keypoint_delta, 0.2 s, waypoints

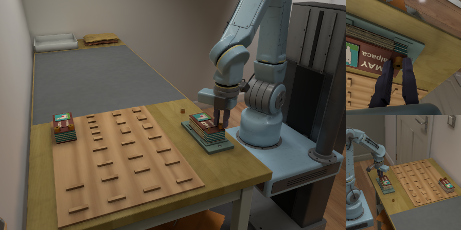R 142 398 733, 0 100 0, 85 0 -53, 15. Camera 1247, 0 45 89, 100 1 0

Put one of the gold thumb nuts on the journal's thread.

R498500499519500496481500500
